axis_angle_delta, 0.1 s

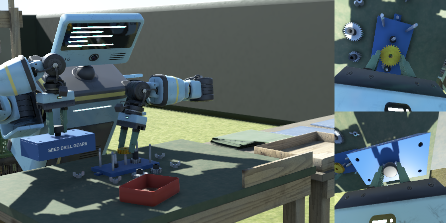R 386 -274 179, -1 1 -100, 0 -100 -1, 35. L 381 0 74, 1 -30 -96, -100 0 -1, 51. Base. Camera 1896 -1137 490, -74 65 -15, 66 75 -2

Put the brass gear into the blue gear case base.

right position: 0.0 0.0 0.2; gripper: 2.5
left position: -0.1 0.0 -0.3; gripper: 4.2
